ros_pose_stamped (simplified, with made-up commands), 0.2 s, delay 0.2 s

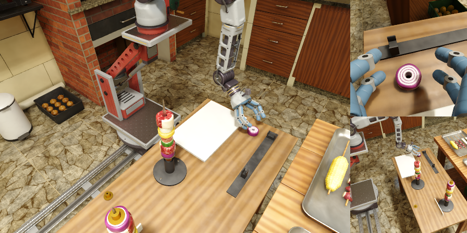R 831 -54 72, 81 -21 -55, -25 -97 0, 74, tips 19 -45 146, 18 45 146, -18 45 146, -18 -44 146. Base. Camera 1068 -861 826, -49 55 -68, 77 63 -4
pose: {position: {x: 0.8311, y: -0.0539, z: 0.0722}, orientation: {x: 0.872, y: -0.110, z: 0.472, w: 0.060}}
gripper: {position: 0.0739}
thumb: {thumb_x: 0.0187, thumb_y: -0.0450, thumb_z: 0.1465}
index: {index_x: 0.0184, index_y: 0.0450, index_z: 0.1464}
middle: {middle_x: -0.0184, middle_y: 0.0448, middle_z: 0.1462}
ring: {ring_x: -0.0184, ring_y: -0.0443, ring_z: 0.1462}
base: {forward: 0.0000, left: 0.0000, turn_left: 0.000}

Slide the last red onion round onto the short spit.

pose: {position: {x: 0.8422, y: -0.0560, z: 0.0358}, orientation: {x: 0.872, y: -0.110, z: 0.472, w: 0.060}}
gripper: {position: 0.0484}
thumb: {thumb_x: 0.0187, thumb_y: -0.0308, thumb_z: 0.1465}
index: {index_x: 0.0184, index_y: 0.0307, index_z: 0.1464}
middle: {middle_x: -0.0184, middle_y: 0.0302, middle_z: 0.1462}
ring: {ring_x: -0.0184, ring_y: -0.0297, ring_z: 0.1462}
base: {forward: 0.0000, left: -0.0001, turn_left: 0.000}
